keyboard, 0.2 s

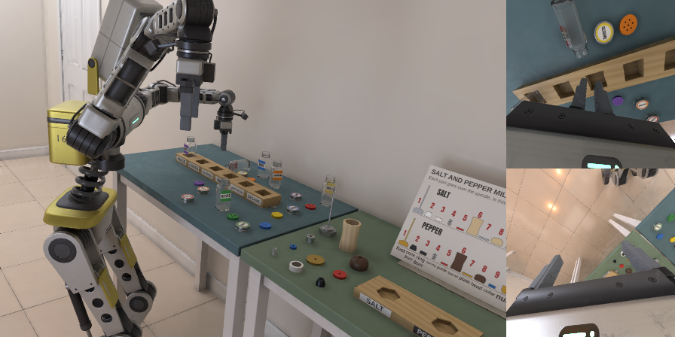R -111 203 905, 0 100 0, 0 0 100, 110. L -75 520 1814, 1 100 1, 16 1 -99, 15. Base. Camera 644, 3 32 95, 100 -10 0

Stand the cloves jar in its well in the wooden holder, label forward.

L> d7 f3 w7 i3 q3 l4 z40
